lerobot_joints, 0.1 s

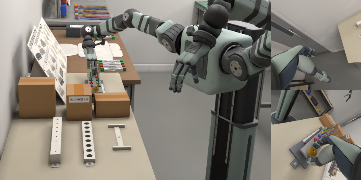R joints 150 75 -43 47 -63 -87 -87, 268 -612 64, 0 0 -100, 27 96 0, 42, tips 13 12 105, 20 67 106, 6 67 105, -9 34 55. L joints 166 55 44 98 80 -14 -43, 469 379 331, 0 0 -100, -97 -23 0, 81, tips 13 10 103, 18 -89 104, 3 -89 105, -11 -90 102. Torso joints 727. Base. Camera 1200 1310 718, -49 -80 -33, -86 51 4
{"right_j1.pos": 150.2, "right_j2.pos": 75.0, "right_j3.pos": -43.3, "right_j4.pos": 47.4, "right_j5.pos": -62.9, "right_j6.pos": -86.9, "right_j7.pos": -86.7, "right_grip.pos": 53, "right_thumb_x.pos": 12.6, "right_thumb_y.pos": 12.0, "right_thumb_z.pos": 104.6, "right_index_x.pos": 19.5, "right_index_y.pos": 67.1, "right_index_z.pos": 105.7, "right_middle_x.pos": 5.6, "right_middle_y.pos": 66.7, "right_middle_z.pos": 105.0, "right_ring_x.pos": -8.5, "right_ring_y.pos": 34.0, "right_ring_z.pos": 55.1, "left_j1.pos": 165.7, "left_j2.pos": 54.6, "left_j3.pos": 44.1, "left_j4.pos": 98.3, "left_j5.pos": 79.8, "left_j6.pos": -13.5, "left_j7.pos": -43.3, "left_grip.pos": 100, "left_thumb_x.pos": 12.6, "left_thumb_y.pos": 10.3, "left_thumb_z.pos": 103.3, "left_index_x.pos": 17.7, "left_index_y.pos": -89.0, "left_index_z.pos": 104.3, "left_middle_x.pos": 3.4, "left_middle_y.pos": -89.5, "left_middle_z.pos": 105.3, "left_ring_x.pos": -10.6, "left_ring_y.pos": -90.1, "left_ring_z.pos": 102.1, "t1.pos": 727.0, "forward.pos": 0.0, "left.pos": 0.0, "turn_left.pos": 0.0}

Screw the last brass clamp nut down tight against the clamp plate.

{"right_j1.pos": 133.5, "right_j2.pos": 72.5, "right_j3.pos": -25.9, "right_j4.pos": 43.4, "right_j5.pos": -55.0, "right_j6.pos": -101.2, "right_j7.pos": -111.3, "right_grip.pos": 53, "right_thumb_x.pos": 12.5, "right_thumb_y.pos": 12.1, "right_thumb_z.pos": 104.6, "right_index_x.pos": 19.5, "right_index_y.pos": 67.2, "right_index_z.pos": 105.6, "right_middle_x.pos": 5.6, "right_middle_y.pos": 66.7, "right_middle_z.pos": 105.0, "right_ring_x.pos": -8.6, "right_ring_y.pos": 34.0, "right_ring_z.pos": 55.2, "left_j1.pos": 165.6, "left_j2.pos": 54.6, "left_j3.pos": 44.0, "left_j4.pos": 98.3, "left_j5.pos": 79.7, "left_j6.pos": -13.4, "left_j7.pos": -43.3, "left_grip.pos": 100, "left_thumb_x.pos": 12.6, "left_thumb_y.pos": 10.3, "left_thumb_z.pos": 103.3, "left_index_x.pos": 17.7, "left_index_y.pos": -89.0, "left_index_z.pos": 104.3, "left_middle_x.pos": 3.4, "left_middle_y.pos": -89.5, "left_middle_z.pos": 105.3, "left_ring_x.pos": -10.6, "left_ring_y.pos": -90.1, "left_ring_z.pos": 102.1, "t1.pos": 727.1, "forward.pos": 0.0, "left.pos": 0.0, "turn_left.pos": 0.0}
